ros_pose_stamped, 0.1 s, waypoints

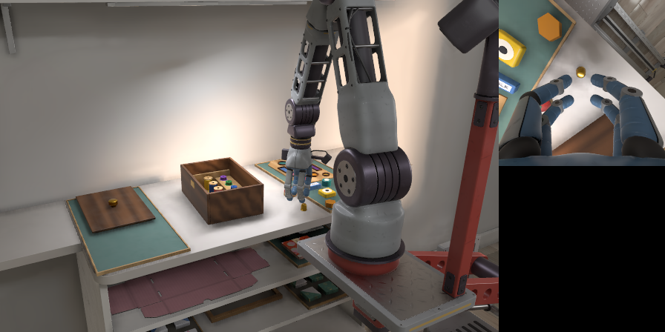R 253 -341 49, 0 -1 -100, 76 66 0, 27, tips 19 -22 147, 18 21 147, -18 21 147, -18 -21 147. Base. Camera 953 686 601, -43 -83 -35, -89 46 0
pose: {position: {x: 0.2533, y: -0.3411, z: 0.0485}, orientation: {x: 0.415, y: 0.910, z: -0.002, w: 0.002}}
gripper: {position: 0.0272}
thumb: {thumb_x: 0.0186, thumb_y: -0.0219, thumb_z: 0.1466}
index: {index_x: 0.0184, index_y: 0.0213, index_z: 0.1468}
middle: {middle_x: -0.0184, middle_y: 0.0212, middle_z: 0.1466}
ring: {ring_x: -0.0184, ring_y: -0.0214, ring_z: 0.1467}
base: {forward: 0.0000, left: 0.0000, turn_left: 0.000}

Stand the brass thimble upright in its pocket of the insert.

pose: {position: {x: 0.2533, y: -0.3411, z: 0.0334}, orientation: {x: 0.415, y: 0.910, z: -0.002, w: 0.002}}
gripper: {position: 0.0278}
thumb: {thumb_x: 0.0185, thumb_y: -0.0210, thumb_z: 0.1461}
index: {index_x: 0.0184, index_y: 0.0218, index_z: 0.1468}
middle: {middle_x: -0.0184, middle_y: 0.0217, middle_z: 0.1467}
ring: {ring_x: -0.0184, ring_y: -0.0221, ring_z: 0.1467}
base: {forward: 0.0004, left: -0.0001, turn_left: -0.001}
